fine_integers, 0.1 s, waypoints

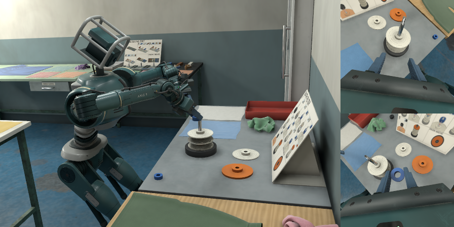R 521 -154 232, 46 53 -71, 76 -65 0, 35. L 411 115 182, 45 -55 -70, -77 -63 0, 62. Base. Camera 823 -1546 712, -27 91 -31, 96 27 -6
52054,-15403,23167,-24004,-11152,-9861,3453,41067,11477,18194,23746,-11261,9916,6158,0,0,0

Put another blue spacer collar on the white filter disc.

51547,-11433,23084,-24037,-11009,-9963,2965,41062,11489,18208,23721,-11302,10009,6158,-49,-35,0
